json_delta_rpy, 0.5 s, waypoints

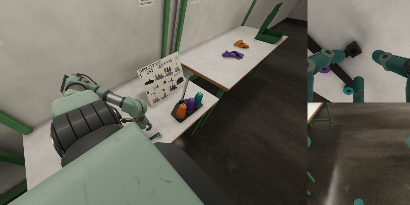R 461 -471 491, 94 -3 -34, -20 -86 -47, 142, tips 0 -82 147, 71 41 147, -71 41 147. L 227 358 57, 5 2 -100, 16 99 2, 46, tips 0 31 147, 27 -15 146, -27 -16 147. Base. Head 50 50. Camera 72 59 712, 41 49 -77, 77 -64 0

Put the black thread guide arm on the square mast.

{"right": {"position": {"x": -0.1, "y": -0.2, "z": 0.1}, "rotation": {"roll": -0.1, "pitch": 0.1, "yaw": 0.0}, "thumb": {"thumb_x": 0.0, "thumb_y": 0.1, "thumb_z": 0.0}}, "left": {"position": {"x": -9.2, "y": -0.5, "z": -43.2}, "rotation": {"roll": -0.7, "pitch": 2.6, "yaw": 3.3}, "thumb": {"thumb_x": 0.0, "thumb_y": -0.8, "thumb_z": -0.1}, "index": {"index_x": 0.6, "index_y": 0.0, "index_z": 0.1}, "middle": {"middle_x": 0.0, "middle_y": -0.1, "middle_z": -0.1}}, "base": {"forward": -0.1, "left": 0.0, "turn_left": 0.0}}
